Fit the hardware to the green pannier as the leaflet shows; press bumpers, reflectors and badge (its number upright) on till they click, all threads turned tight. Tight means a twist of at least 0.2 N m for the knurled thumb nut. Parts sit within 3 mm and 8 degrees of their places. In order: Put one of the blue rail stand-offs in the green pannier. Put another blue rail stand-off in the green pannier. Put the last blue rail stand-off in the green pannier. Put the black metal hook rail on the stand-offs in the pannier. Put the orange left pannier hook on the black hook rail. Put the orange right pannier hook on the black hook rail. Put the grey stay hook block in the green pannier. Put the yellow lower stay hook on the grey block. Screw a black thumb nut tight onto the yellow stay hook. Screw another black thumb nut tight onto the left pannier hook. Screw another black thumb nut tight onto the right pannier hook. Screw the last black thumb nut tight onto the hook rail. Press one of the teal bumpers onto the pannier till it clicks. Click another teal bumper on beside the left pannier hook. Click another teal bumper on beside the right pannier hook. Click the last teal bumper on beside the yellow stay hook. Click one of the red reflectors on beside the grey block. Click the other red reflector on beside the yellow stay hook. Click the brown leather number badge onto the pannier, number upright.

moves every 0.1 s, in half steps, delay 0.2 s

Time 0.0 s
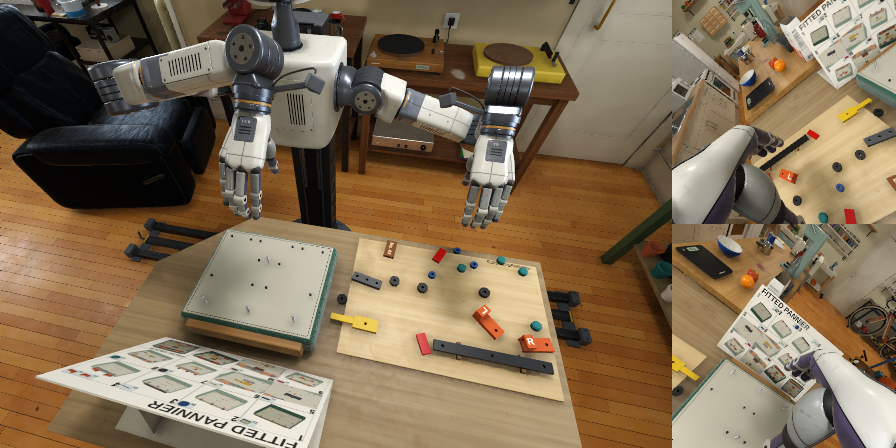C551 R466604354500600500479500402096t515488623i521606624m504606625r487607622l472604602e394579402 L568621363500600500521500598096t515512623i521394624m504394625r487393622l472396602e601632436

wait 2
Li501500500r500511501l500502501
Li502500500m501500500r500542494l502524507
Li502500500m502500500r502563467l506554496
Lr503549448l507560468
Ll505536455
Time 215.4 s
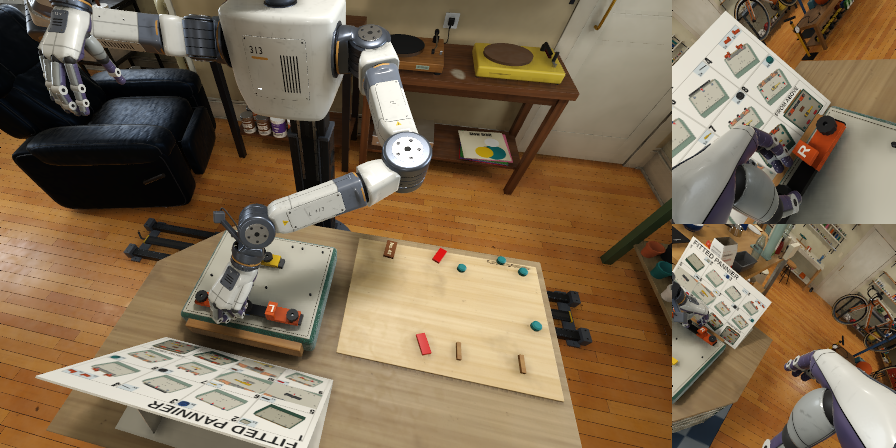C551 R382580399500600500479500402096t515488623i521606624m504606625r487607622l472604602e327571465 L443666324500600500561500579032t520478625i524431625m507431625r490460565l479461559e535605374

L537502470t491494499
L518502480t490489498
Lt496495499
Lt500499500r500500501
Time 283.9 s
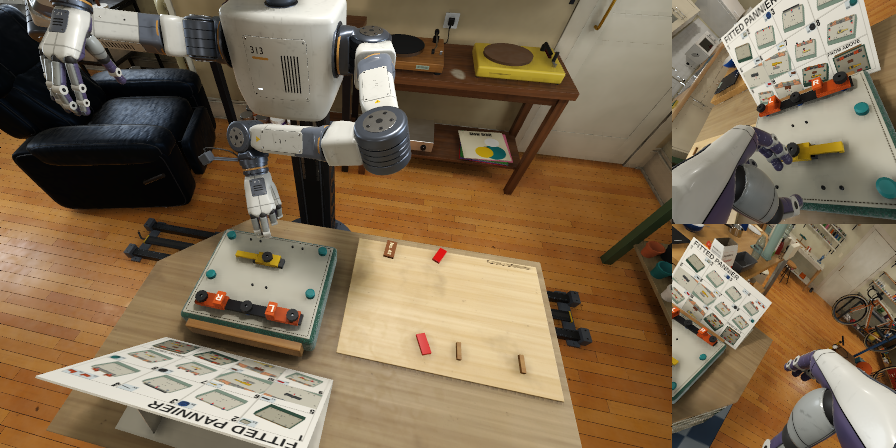C551 R383580398500600500479500402096t515488623i521606624m504606625r487607622l472604602e327571465 L458656375500600500472500596037t515479625i524428625m506428625r490460566l478461559e529588371

L623498497501482498500
L623500497501482498500e616490539
L622502499501482498500e615488549
L620500499500482500500e618488562
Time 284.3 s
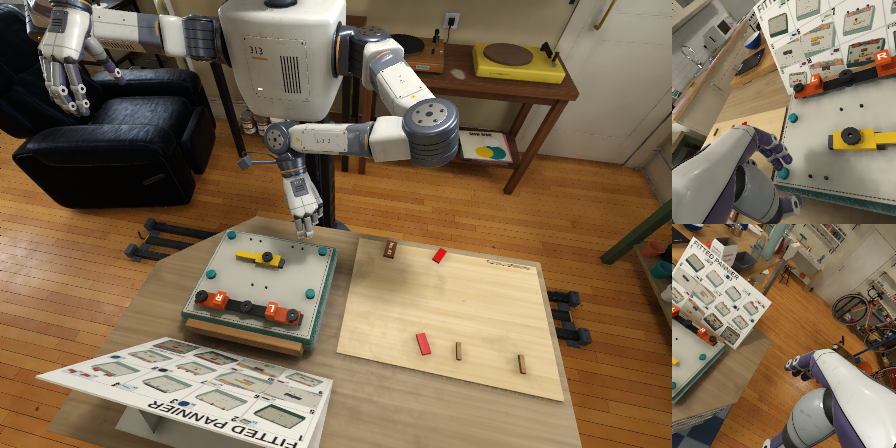C551 R383580399500600500479500402096t515488623i521606624m504606625r487607622l472604602e327571465 L479656374500600500461500592036t515479625i524428625m506428625r490460566l478461559e546587375

L622500499500480500500e617490574
L623500497501482498500
L625502498501482498500
L623500497501482498500
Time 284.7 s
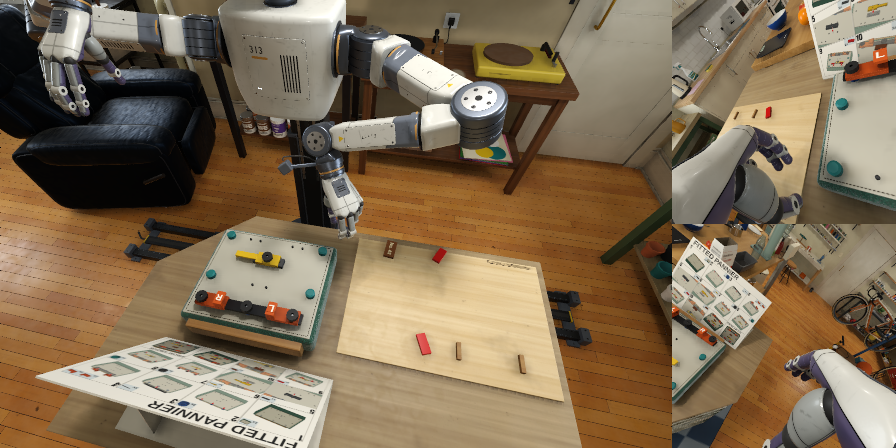C551 R383580399500600500479500402096t515488623i521606624m504606625r487607622l472604602e327571465 L506656374500600500449500586036t515479625i524428625m506428625r490460566l478461559e575585391

L622500499500482500500
L622500499498482499500
L624502500499482498500
L622506499499482498500
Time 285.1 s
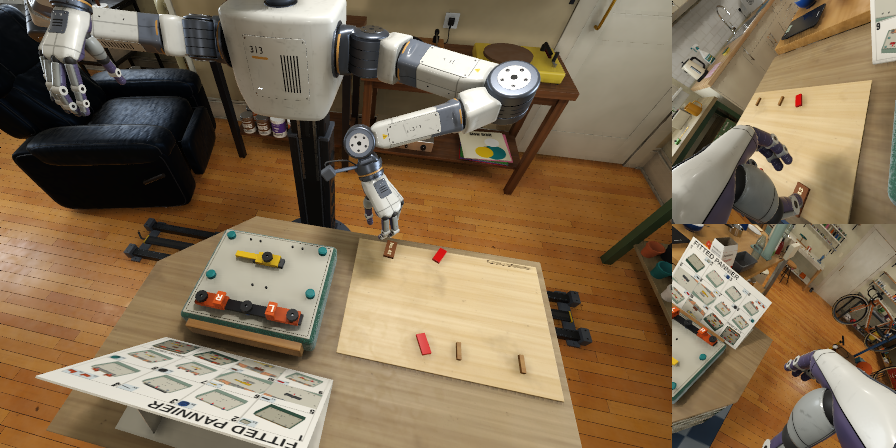C551 R383580399500600500479500402096t515488623i521606624m504606625r487607622l472604602e327571465 L531656373500600501439499579036t515479625i524428625m506428625r490460566l478461559e595586415

L620520501500482500500
L614538499500482500500
L601560500501482498500
L589574499499482498500
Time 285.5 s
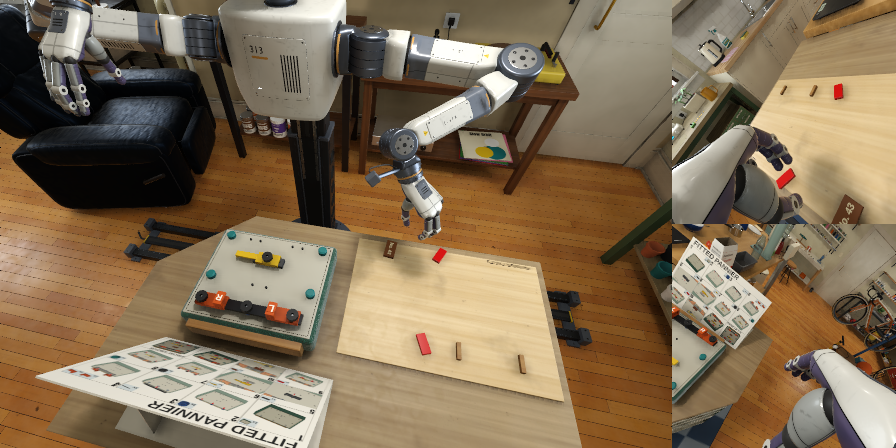C551 R383580399500600500479500402096t515488623i521606624m504606625r487607622l472604602e327571465 L555659373500600501429500571036t515479625i524428625m506428625r490460566l478461559e603588438

L566574499498486499500
L546560500498492499500
L523536500500496500500
L508514502
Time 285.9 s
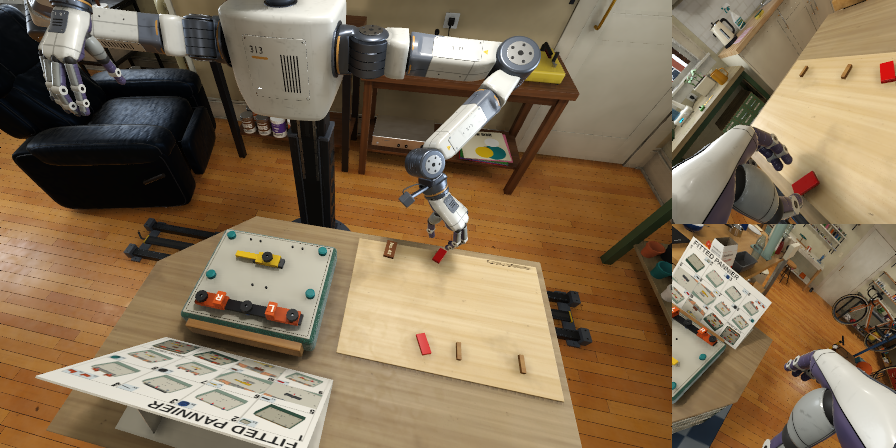C551 R383580399500600500479500402096t515488623i521606624m504606625r487607622l472604602e327571465 L571673373501600501422500563036t515479625i524428625m506427625r490460566l478461559e604588442

hold
hold
hold
L500518500
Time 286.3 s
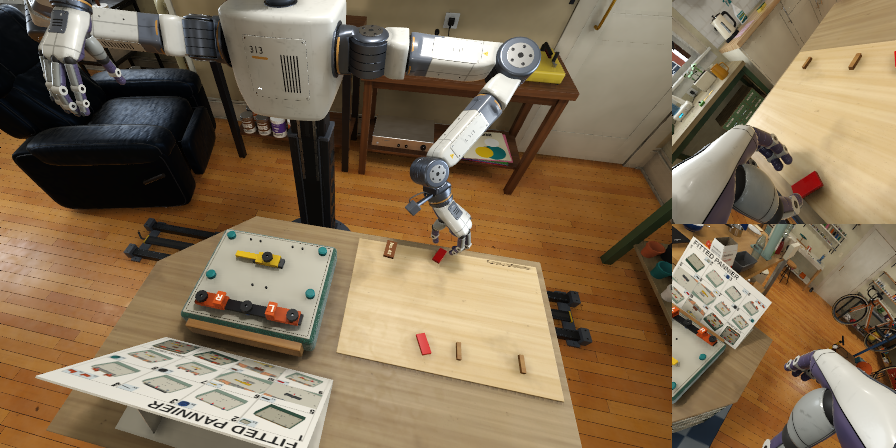C551 R383580399500600500479500402096t515488623i521606624m504606625r487607622l472604602e327571465 L573676373501600501422500562036t515479625i524428625m506427625r490460566l478461559e604588441

L498536499
L498552499498502501500
L498552499t500498500m500501500
L499544502t500493499i500503500m500503499r500500499l501500499
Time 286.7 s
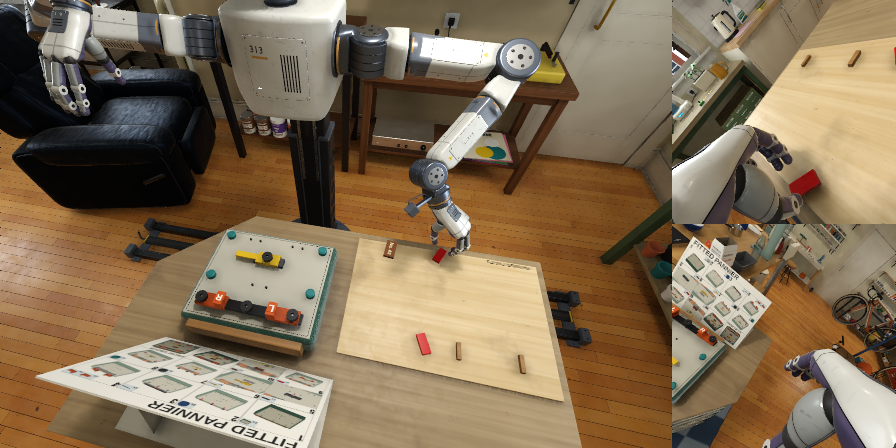C551 R383580399500600500479500402096t515488623i521606624m504606625r487607622l472604602e327571465 L573680373501600501422500562036t515479625i524428625m506427625r490460566l478461559e603589438

L500528500t500494500i500505500m500505500r500500501l501500500
L500516500t500490500i500512500m500512500
Lt501496500r500500501
L504510499501498498500t501495500i500506500m500505500
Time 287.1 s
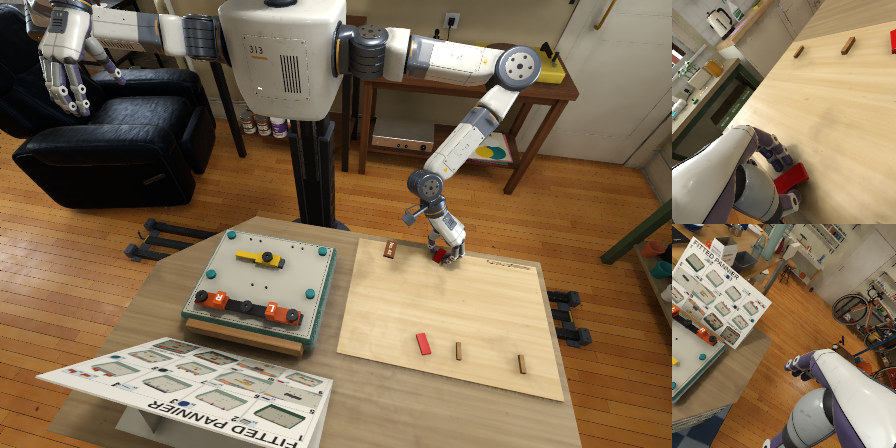C551 R383580399500600500479500402096t515488623i521606624m504606625r487607622l472604602e327571465 L572687373500600499422501563027t514474624i524432625m506432625r490460566l479461559e602589434

Lt501497499i499501499m500500499
Lt501491498i499502499m500502499r500500498l500500499
L504506501t502486496i499504498m500505497r500500497l500500497
L504482501501500498500t502485496m500505498r500500497
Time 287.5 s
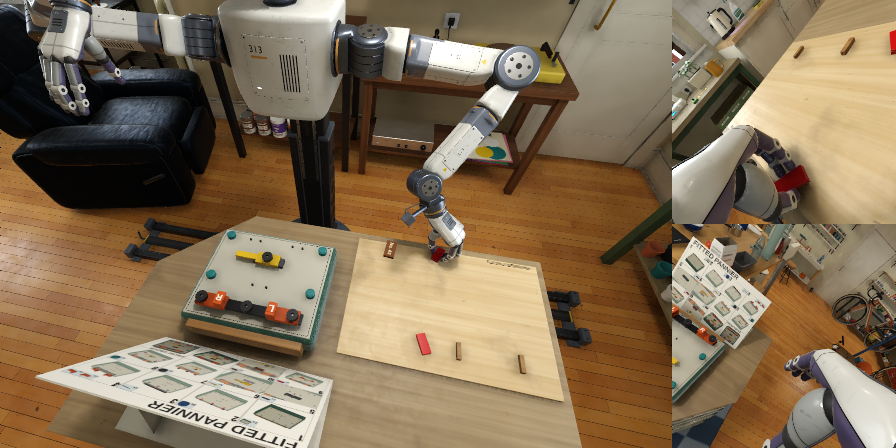C551 R382580399500600500479500402096t515488623i521606624m504606625r487607622l472604602e327571465 L572687373500600499422500562020t514473625i524438625m506438625r490460566l479461559e602589434

L504454499t502485496i499505498m500505498r500500497l501500497
L501438498i499506498r500500497
L499444502r500500497l501499498
L498466501m499506498r500500497l500500498
